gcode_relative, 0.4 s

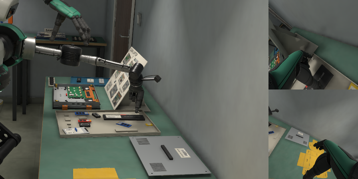R 438 -196 444, 0 0 -100, 100 0 0, 96, tips 15 -12 123, 21 106 124, 4 106 125, -13 107 122, -28 104 102. L 672 332 48, -1 -11 -99, -8 -99 11, 70, tips 15 12 123, 15 -104 124, 7 -43 74, -10 -40 66, -22 -39 59. Base. Camera 729 -1482 658, -4 96 -27, 99 7 8

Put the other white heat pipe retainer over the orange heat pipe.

T2 G91 G1 X-5.5 Y2.0 Z-17.2 A0.0 B0.0 C0.0 S70.6
